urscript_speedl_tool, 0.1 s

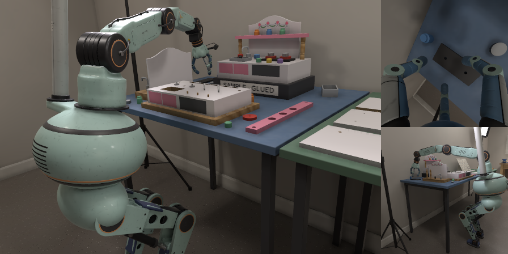R 69 235 1646, 24 93 27, -62 36 -70, 77, tips 0 -46 147, 40 23 147, -40 23 147. Base. Camera 1060, -2 32 95, 100 7 0

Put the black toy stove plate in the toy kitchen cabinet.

speedl(in_tool([0.005, -0.003, 0.007, 0.00, 0.00, 0.00]), a=5)
rq_move(118)
set_thumb([0.000, 0.014, -0.003])
set_index([-0.017, -0.011, 0.000])
set_middle([0.016, -0.011, 0.000])
set_base([0.000, 0.000, 0.00])
